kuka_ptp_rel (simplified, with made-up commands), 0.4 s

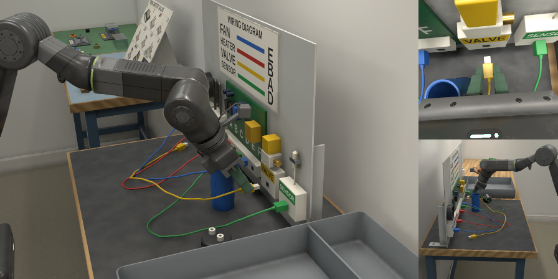R joints 26 43 55 16 55 -32, 690 -322 941, 51 0 -86, 0 -100 0, 17. Torso joints 320. Base. Camera 335 -1255 1470, 27 88 -39, 95 -31 -5

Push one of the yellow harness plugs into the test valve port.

PTP_REL {A1 -0.78, A2 2.13, A3 -3.42, A4 -0.27, A5 0.46, A6 1.13}
GRIP(0.0)
